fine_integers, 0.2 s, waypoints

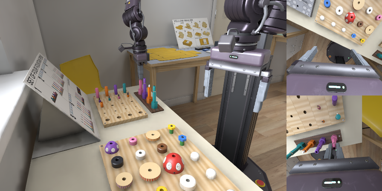R 246 -377 824, 0 0 -100, -50 -86 0, 11. L 419 143 928, 0 0 -100, 0 -100 0, 110. Camera 856 304 1133, -61 -67 -42, -73 69 -3
24561,-37653,82380,-30313,8206,13,1132,41947,14310,92760,-31401,-4,32,11000

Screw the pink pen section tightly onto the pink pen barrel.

24560,-37691,82396,-30589,7076,33,28,41936,14297,92770,-31405,-24,32,11000
